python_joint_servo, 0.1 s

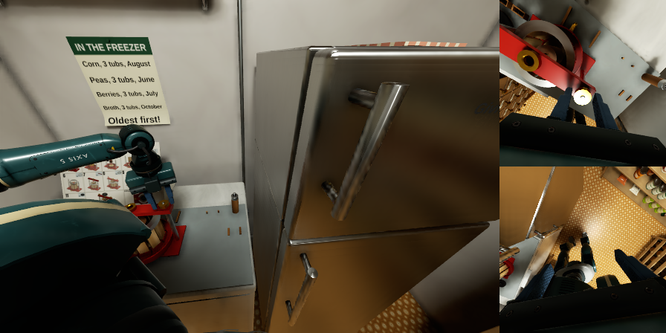R joints 150 45 -99 108 -38 108 -106, 282 -176 516, 0 1 -100, -9 -100 -1, 110. L joints 82 111 -83 125 -88 88 -105, 256 475 215, 1 0 -100, 88 -48 1, 38. Torso joints 491. Base. Head 34 34. Camera 103 50 588, 69 47 -55, 56 -83 0
right.servo_j([2.618, 0.786, -1.724, 1.892, -0.662, 1.881, -1.848])
right.gripper.move(0.110)
left.servo_j([1.428, 1.941, -1.441, 2.174, -1.537, 1.531, -1.832])
left.gripper.move(0.038)
torso.move(0.491)
base.move(0.000, 0.000, 0.000)
head.move(0.595, 0.586)

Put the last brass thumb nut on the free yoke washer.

left.servo_j([1.441, 1.938, -1.381, 2.151, -1.498, 1.597, -1.815])
head.move(0.593, 0.586)
